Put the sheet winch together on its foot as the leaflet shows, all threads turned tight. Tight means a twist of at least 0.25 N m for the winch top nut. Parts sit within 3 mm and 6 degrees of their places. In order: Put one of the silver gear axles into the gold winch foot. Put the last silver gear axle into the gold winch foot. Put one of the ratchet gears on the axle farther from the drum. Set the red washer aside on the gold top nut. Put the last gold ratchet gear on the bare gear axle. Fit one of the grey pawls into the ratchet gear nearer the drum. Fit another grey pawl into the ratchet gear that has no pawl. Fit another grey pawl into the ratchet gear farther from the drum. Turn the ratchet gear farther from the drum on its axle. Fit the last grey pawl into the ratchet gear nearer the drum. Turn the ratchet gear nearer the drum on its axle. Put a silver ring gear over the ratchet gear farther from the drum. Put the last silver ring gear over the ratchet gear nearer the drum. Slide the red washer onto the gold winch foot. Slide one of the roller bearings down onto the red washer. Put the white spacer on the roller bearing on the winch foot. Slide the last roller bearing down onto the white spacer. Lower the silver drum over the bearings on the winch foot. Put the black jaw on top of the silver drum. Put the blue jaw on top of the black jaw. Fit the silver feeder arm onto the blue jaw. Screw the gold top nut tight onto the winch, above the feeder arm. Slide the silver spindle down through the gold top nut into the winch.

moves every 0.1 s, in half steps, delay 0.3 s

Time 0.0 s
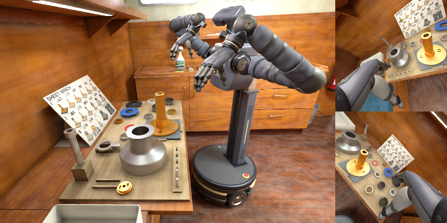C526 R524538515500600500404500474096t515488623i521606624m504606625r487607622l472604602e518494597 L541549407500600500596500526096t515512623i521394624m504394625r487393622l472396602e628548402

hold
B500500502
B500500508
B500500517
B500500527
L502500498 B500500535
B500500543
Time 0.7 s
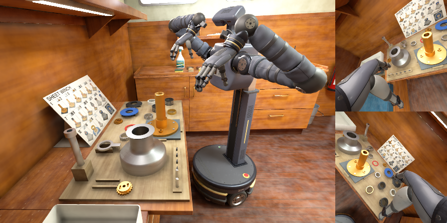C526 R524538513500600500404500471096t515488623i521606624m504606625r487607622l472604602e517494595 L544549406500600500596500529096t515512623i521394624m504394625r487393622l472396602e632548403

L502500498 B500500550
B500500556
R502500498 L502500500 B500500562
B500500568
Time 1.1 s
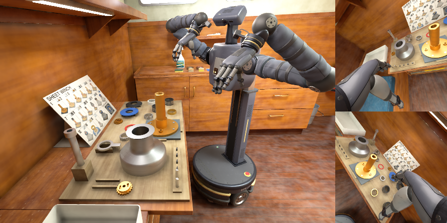C526 R528538502500600500408500460096t515488623i521606624m504606625r487607622l472604602e511495582 L561549398500600500592500540096t515512623i521394624m504394625r487393622l472396602e648548406

L502500500 B500500573
B500500577
L502498500 B500500580
B500500582
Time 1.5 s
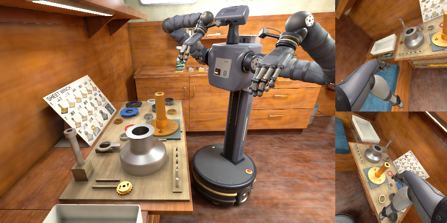C526 R538538486500600500418500443096t515488623i521606624m504606625r487607622l472604602e505494561 L591549391500600500582500557096t515512623i521394624m504394625r487393622l472396602e675548416

B500500583
B500500584
L500500502 B500500584
B500500583
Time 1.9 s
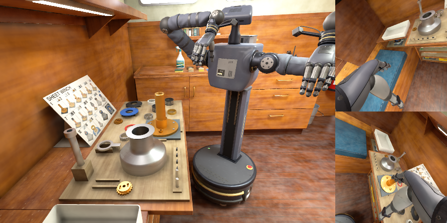C526 R554538470500600500434500425096t515488623i521606624m504606625r487607622l472604602e504494535 L629549390500600500566500575096t515512623i521394624m504394625r487393622l472396602e703548434

B500500580
B500500577
B500500573
B500500568
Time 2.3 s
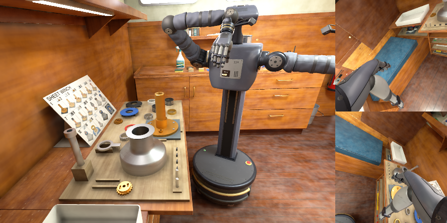C526 R574538457500600500455500411096t515488623i521606624m504606625r487607622l472604602e509494508 L665549398500600500545500589096t515512623i521394624m504394625r487393622l472396602e727549460

B500500562
B500500556
L498500500 B500500550
B500500542
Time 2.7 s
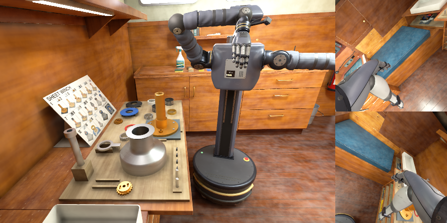C526 R592538451500600500474500403096t515488623i521606624m504606625r487607622l472604602e518494488 L694549412500600500526500597096t515512623i521394624m504394625r487393622l472396602e741549485

B500500534
L496498499 B500500526
R496500499 B500500518
L496500497 B500500509
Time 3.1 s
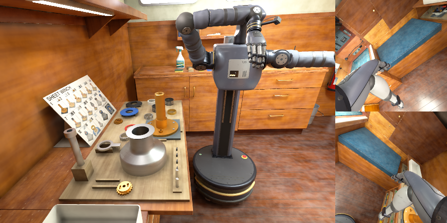C526 R604538449500600500487500401096t515488623i521606624m504606625r487607622l472604602e526494476 L710549424500600500513500599096t515512623i521394624m504394625r487393622l472396602e748548502

B503500502
B513500499
R498500498 B525500499
B537500499
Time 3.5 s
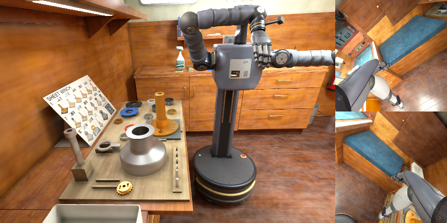C526 R607538449500600500490500400096t515488623i521606624m504606625r487607622l472604602e528495472 L713549427500600500510500600096t515512623i521394624m504394625r487393622l472396602e749548506

L499504490 B548500500
R499502494 B556500500
B562500500
B564500499
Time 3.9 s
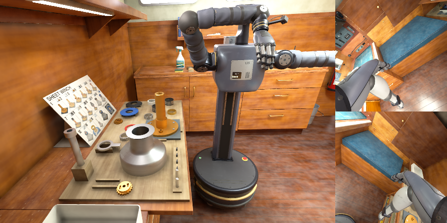C526 R605538434500600500490500400096t515488623i521606624m504606625r487607622l472604602e526494458 L712549412500600500510500600096t515512623i521394624m504394625r487393622l472396602e747548492

B565500499
B562500500
B557500500
B549500500
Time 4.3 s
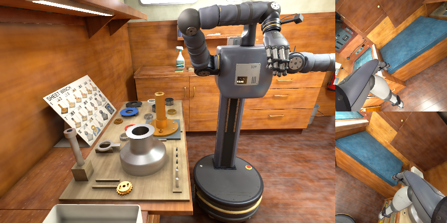C526 R602538407500600500490500401096t515488623i521606624m504606625r487607622l472604602e523494431 L709549385500600500510500599096t515512623i521394624m504394625r487393622l472396602e745548465

B540500500
B529500500
B516500500
B505500498
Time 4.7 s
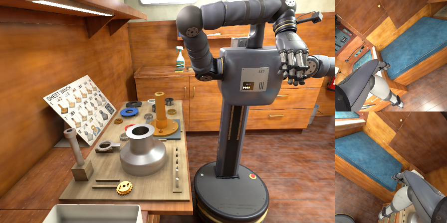C526 R600539385500600500490500401096t515488623i521606624m504606625r487607622l472604602e521495410 L707549363500600500510500599096t515512623i521394624m504394625r487393622l472396602e742547443

B500500494
B499500487
B500500479
R497502495 B501500470
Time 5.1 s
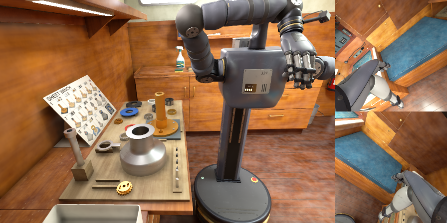C526 R599538382500600500489500401096t515488623i521606624m504606625r487607622l472604602e520495406 L706549358500600500511500599096t515512623i521394624m504394625r487393622l472396602e742547438

L497500495 B501500463
B501500457
B501500451
B501500445
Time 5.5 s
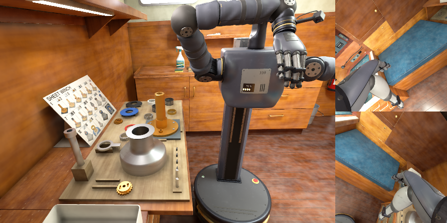C526 R591538382500600500481500402096t515488623i521606624m504606625r487607622l472604602e515495413 L696549350500600500519500598096t515512623i521394624m504394625r487393622l472396602e738547427

R498500500 B501500439
L496500497 B501500434
L496500499 B501500430
R498500502 B502500426
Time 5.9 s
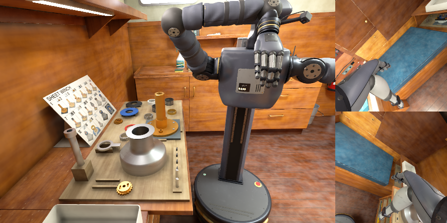C526 R577538385500600500466500406096t515488623i521606624m504606625r487607622l472604602e506495428 L675549337500600500534500594096t515512623i521394624m504394625r487393622l472396602e729547406

B502500422
B502500419
B501500417
B502500416
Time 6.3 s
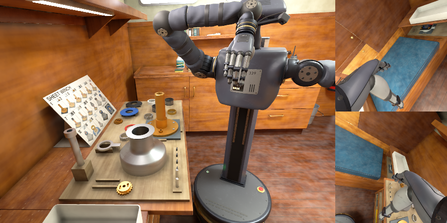C526 R558538393500600500446500416096t515488623i521606624m504606625r487607622l472604602e498495450 L642549325500600500554500584096t515512623i521394624m504394625r487393622l472396602e711547380

B502500415
B502500415
B501500415
B502500416
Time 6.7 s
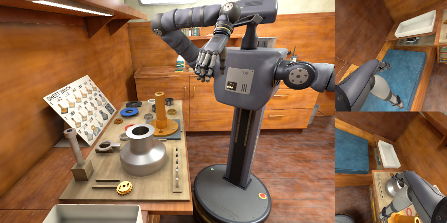C526 R539538407500600500427500432096t515488623i521606624m504606625r487607622l472604602e495495477 L604549320500600500573500568096t515512623i521394624m504394625r487393622l472396602e684547356

B502500418
B502500421
B501500425
B501500429
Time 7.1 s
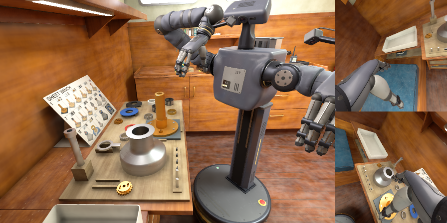C526 R524538425500600500412500452096t515488623i521606624m504606625r487607622l472604602e499495504 L566549325500600500588500548096t515512623i521394624m504394625r487393622l472396602e652547340

B502500433
B502500438
L500500500 B501500443
B501500450
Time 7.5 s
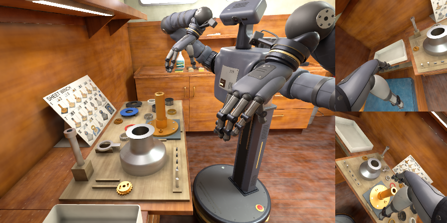C526 R515538444500600500404500472096t515488623i521606624m504606625r487607622l472604602e508495526 L534549336500600500596500528096t515512623i521394624m504394625r487393622l472396602e622547333

B501500456
B501500463
R500500498 L502500498 B501500470
B501500477
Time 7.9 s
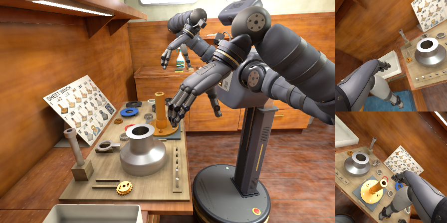C526 R511538458500600500401500487096t515488623i521606624m504606625r487607622l472604602e517495540 L514549349500600500599500513096t515512623i521394624m504394625r487393622l472396602e600547332

B500500485
L502500498 B500500492
R502498498
hold
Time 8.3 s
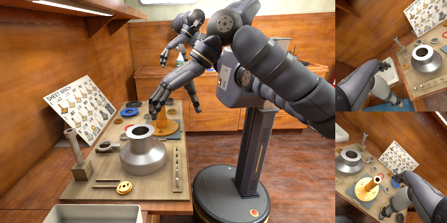C526 R510538464500600500400500494096t515488623i521606624m504606625r487607622l472604602e522495546 L505549355500600500600500506096t515512623i521394624m504394625r487393622l472396602e589547332

hold
hold
hold
hold
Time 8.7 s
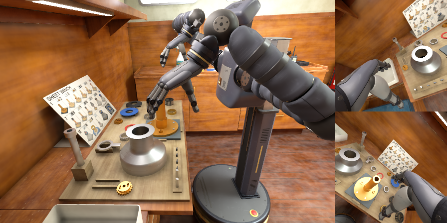C526 R510538464500600500400500495096t515488623i521606624m504606625r487607622l472604602e522495546 L504549355500600500600500505096t515512623i521394624m504394625r487393622l472396602e589548332

Li499500500m500508500r500503501
Li497500500m500530494r500525500l501510505
Li495500500m501553474r501555484l504540505
Li495500500m502551453r502559458l507562483
Lm502530457r502538446l506552457
Lr502513462l503525456
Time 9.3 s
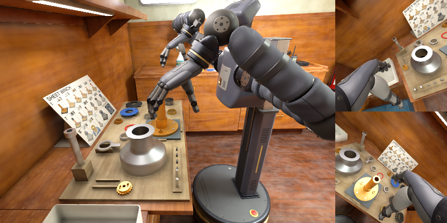C526 R510538464500600500400500495096t515488623i521606624m504606625r487607622l472604602e522494546 L505549355500600500600500505092t515512623i519394624m504415623r487409623l472402605e589548332

Ll500503473
Lm500501498r500500496l500500493
Lr500500498l501500498
Ll501500498
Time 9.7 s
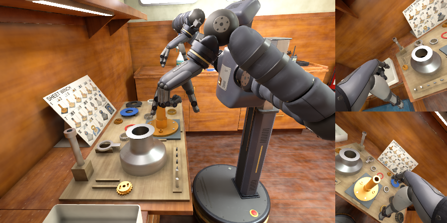C526 R510538464500600500400500495096t515488623i521606624m504606625r487607622l472604602e522495546 L505549355500600500600500505072t515512623i515395624m506456576r490460569l479462566e589548332

Ll501500498
hold
Ll500499499
hold
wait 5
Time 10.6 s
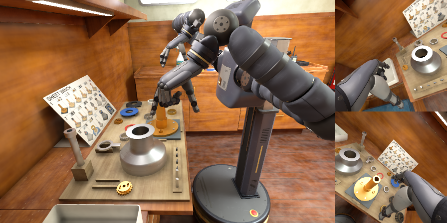C526 R510538464500600500400500495096t515488623i521606624m504606625r487607622l472604602e522495546 L505549355500600500600500505071t515512623i515395624m506457575r490460566l479461559e589548332

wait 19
L500508500t500492502i500514502
L500520500t500488502i500517502
L500532500500502500500t500489501i500515501
L500542500t500489500i500511500
L500556502500504500500t500491500i500511500
L500566502500504500500t500490500i500511500
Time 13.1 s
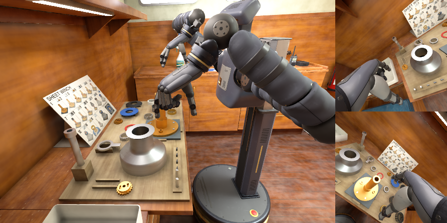C526 R510538464500600500400500495096t515488623i521606624m504606625r487607622l472604602e522495546 L505553355500600500600500505053t515502625i515411626m506457575r490460566l479461559e588552332

L502572500500504500500t500490500i500511500
L502572500500504500500t500491500i500505500
L500572502t500491500i500506500
L500570502498504500500t500491500
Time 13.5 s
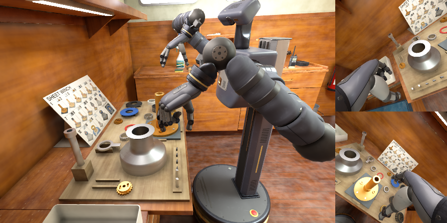C526 R510538464500600500400500495096t515488623i521606624m504606625r487607622l472604602e522495546 L505566355500600500600500502035t515490625i515424626m506457574r490460566l479461559e587568335

L500572500t500500499
L500572500500504500500t500496499i500508499m500500499r500500499l500500499
L502572502500504500500t500499500i500502500m500499500r500499500l500500501
L502570502500504500500t500493500i500505499m500500499r500500499l500500499
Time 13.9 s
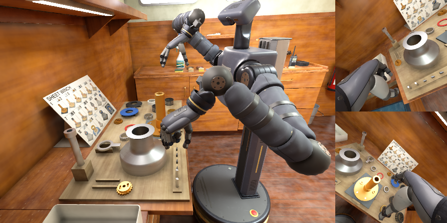C526 R510538464500600500400500495096t515488623i521606624m504606625r487607622l472604602e522495546 L505582356500600500600500500022t515481625i515429626m506457574r490460566l479461559e590582340

L500566500t500497500i500497500m500500501r500500501l500500501
L500560500500502500500
L500550500500502500500
L500540500500502500500
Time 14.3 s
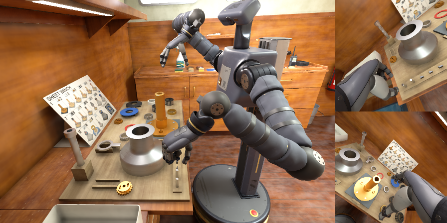C526 R510538464500600500400500495096t515488623i521606624m504606625r487607622l472604602e522495546 L505597356500600500600500497017t515477624i515433625m506457574r490460565l479461559e595592345

L500532500
L500524502
L500512502
L502504500
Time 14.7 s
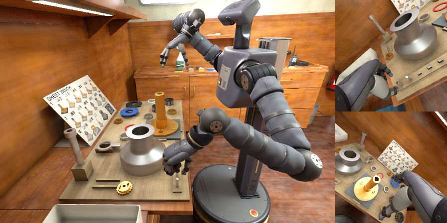C526 R510538464500600500400500495096t515488623i521606624m504606625r487607622l472604602e522495546 L505606356500600500600500496018t515477624i515430625m506457575r490460566l478461560e598596349

hold
hold
hold
L498508500498502500500t500496500i500504500
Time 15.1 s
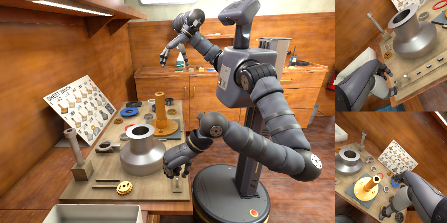C526 R510538464500600500400500495096t515488623i521606624m504606625r487607622l472604602e522495546 L505608356500600500600500496018t515477624i515430625m506457575r490460566l478461560e599597349

L498516500
L500520500t500496500i500505500
L500518500t500496500i500505500
L500514500t500496500i500505500
L500508500i500505500
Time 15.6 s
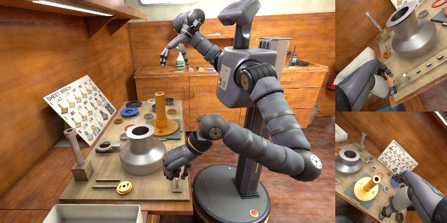C526 R510538464500600500400500495096t515488623i521606624m504606625r487607622l472604602e522495546 L505611356500600499600500495013t515473624i516434625m506457575r490460566l478461560e600598350

L500504500t499496500i500505500
Li500505500
Lt500496500i501505500
Lt500496500i501505500
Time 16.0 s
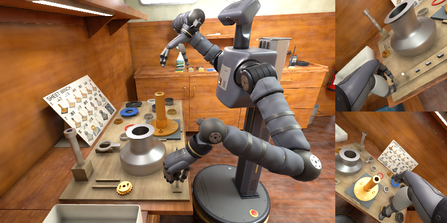C526 R510538464500600500400500495096t515488623i521606624m504606625r487607622l472604602e522495546 L505613356500600499600500495006t515469624i516440626m506457575r490460566l478461560e600598351

Lt500496500i501506500
Lt500498499i500504498m500500499l500500499
Lt501493497i501508496m500500497r500500498l500500498
Lt502488496i502512495r500500497l501500497
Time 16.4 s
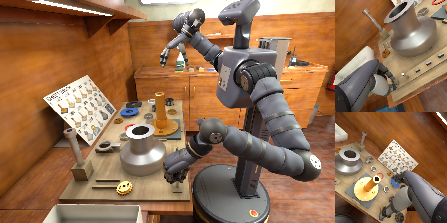C526 R510538464500600500400500495096t515488623i521606624m504606625r487607622l472604602e522494546 L505613356500600499600500495001t515466625i516444626m506457575r490460566l478461560e600598351

Lt502487496m500500497
Lm500500497r500500497l501499497
L500498502i502512495m500500497r500500497
L500490502m500500497r500500497l500500498
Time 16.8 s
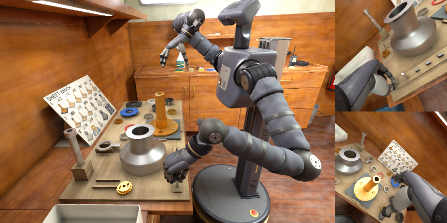C526 R510538464500600500400500495096t515488623i521606624m504606625r487607622l472604602e522495546 L504613356500600499600500495000t515465624i516445625m506457572r490460564l479461557e600599351

L500480500m500500497r500500497l500500498
L500466500
L499452508500500498500t501488496m500500497r500499497l500499498
L493436535501502496500e466456465
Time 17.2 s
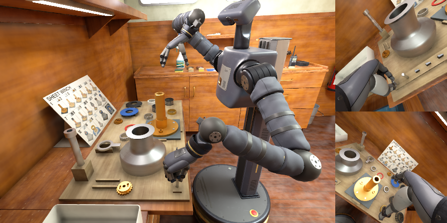C526 R510538464500600500400500495096t515488623i521606624m504606625r487607622l472604602e522495546 L504611356500600499600500495000t515465624i516446625m506456568r490460560l479460555e600598350

L487426567501504494500m500500497l500499498
L487436595501504494500m500499498r499499498l500499498
L489452611501502492500
L490470614503502492500e426450482
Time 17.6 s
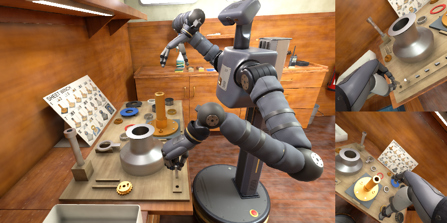C526 R510538464500600500400500495096t515488623i521606624m504606625r487607622l472604602e522495546 L503598363502600499600498493000t515465624i516446625m506456565r490459558l479459552e593589344

L491480612503502494500m500499499r500498499e411482504
L484488615505502495500e389518529
L477492620e374526547
L471502623e383506546
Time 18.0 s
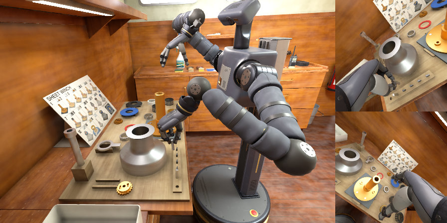C526 R510538464500600500400500495096t515488623i521606624m504606625r487607622l472604602e522494546 L501591387508600500599492492000t515465624i516446625m506455563r490458556l478458551e576579340

L469512623e393488546
L469522619499498504500e404496553
L470528615499496508500e411518571
L472532603499496510500
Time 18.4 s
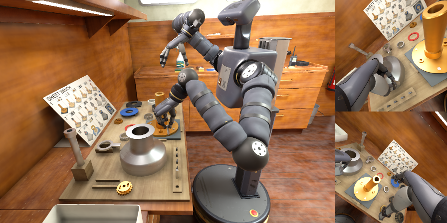C526 R510538464500600500400500495096t515488623i521606624m504606625r487607622l472604602e522494546 L496591412509600501599491492000t515465624i516446625m506454563r490457556l478458551e551581349

L476532587499498510500
L484530558499498510500
L494532527
L499524506
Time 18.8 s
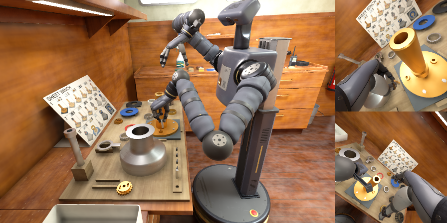C526 R510538464500600500400500495096t515488623i521606624m504606625r487607622l472604602e522495546 L489598434503600500600497494000t515465624i516446625m506454563r490457556l478458551e535586365

L500508498502500502500
hold
hold
L500500502
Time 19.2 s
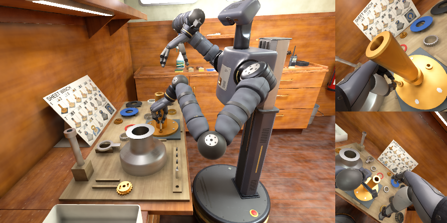C526 R510538464500600500400500495096t515488623i521606624m504606625r487607622l472604602e522495546 L488602438500600500600500495000t515465624i516446625m506454563r490457556l478458551e535589367

hold
hold
L500504498
L498508498
L498508498
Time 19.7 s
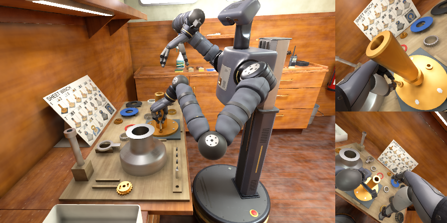C526 R510538464500600500400500495096t515488623i521606624m504606625r487607622l472604602e522495546 L488602438500600500600500495000t515465624i516446625m506454563r490457556l478458551e535589367

L500506500
L500506500
L500508500
L500512500
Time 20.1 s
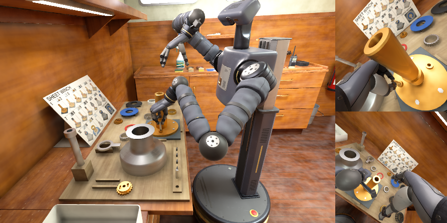C526 R510538464500600500400500495096t515488623i521606624m504606625r487607622l472604602e522495546 L488604438500600500600500495000t515465624i516446625m506454563r490457556l478458551e536589367

L502514500
L500510500
L500506500
hold
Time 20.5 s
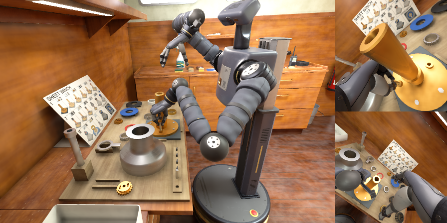C526 R510538464500600500400500495096t515488623i521606624m504606625r487607622l472604602e522495546 L488606438500600500600500495000t515465624i516446625m506454563r490457556l478458551e538590366

hold
hold
R485498518 L500498500t501494498i501506498
R466496540500502500500 Lt501500500i500501500
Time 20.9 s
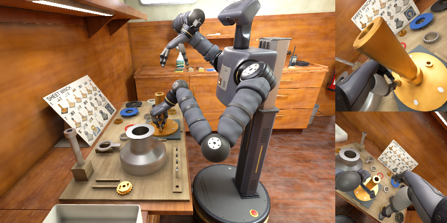C526 R510538464500600500400500495096t515488623i521606624m504606625r487607622l472604602e522495546 L488607438500600500600500495000t515465624i516446625m506454563r490457556l478458551e538591366

R442492569500506500500 L500496502t500501500i500499500
R423490590500506500500 L500492500t500503500i500497500
R416490599500506500500 L503478492500506498500t500503500i500496500
R413490601500506500500e519538579 L507464477501512496500t500508500i499490500m500500502r500501502l500501501
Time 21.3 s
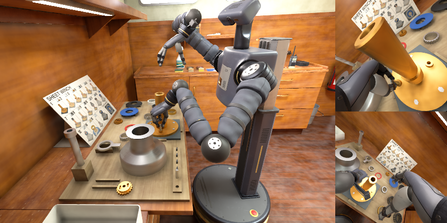C526 R504537472500600500400500497096t515488623i521606624m504606625r487607622l472604602e522498554 L488607437500600500600500495002t515467624i516444626m506454563r490457556l478458551e538591366

R414488599500508500500 L523464439501520490500t500509500i499488500m500502507r500503503l501503503
R418488598 L540474401502526486500t500506500i499490500m500501504r500501505l501502505
R426490585502506502500 L553488380504526488500t500503500m500501506r500501504
R440490570502506502500 L555496378503524490500m500500505r500499505l500500502
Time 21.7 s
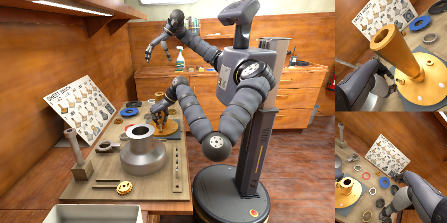C526 R485535494501600499400501501096t515488623i521606624m504606625r487607622l472604602e526507571 L490601432504600500599496487013t515474624i516435625m507455565r490458557l478460552e541586360

R466494542 L547502379503522496500r500501505l500500502
L537508378502522502500m500500503
R500500500 L527514375501520506500r500500502l500500502
L518516373501520506500r500500501e609316483
